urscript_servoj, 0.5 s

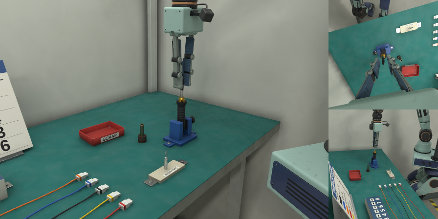R joints 0 15 36 106 -10 62 8, 406 217 178, 1 -1 -100, -51 86 -1, 26. Torso joints 278. Camera -281 518 361, 88 -32 -34, -34 -94 1
servoj([0.0068, 0.2569, 0.6214, 1.8578, -0.1778, 1.0781, 0.1444])
rq_move(206)
set_torso([0.278])

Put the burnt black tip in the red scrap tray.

rq_move(254)
